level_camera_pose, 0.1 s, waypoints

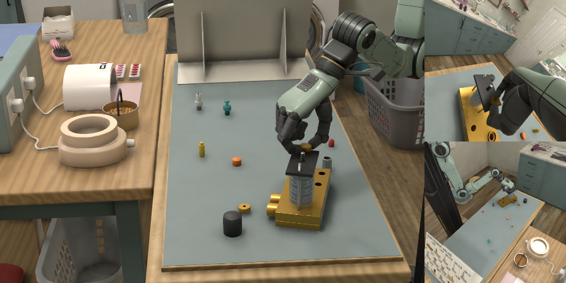R 166 665 1303, -3 100 -1, -88 -3 -47, 9, tips 22 35 129, 24 74 131, 8 54 90, -14 50 79. Base. Camera 808, -1 44 90, 100 3 0
R541666576497600499412497453009t500500500i500500500m500500500r500500500 B500500500

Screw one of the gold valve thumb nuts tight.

R541666575497600501412498453013t501497499i500504499m500500499r500500499 B501500500
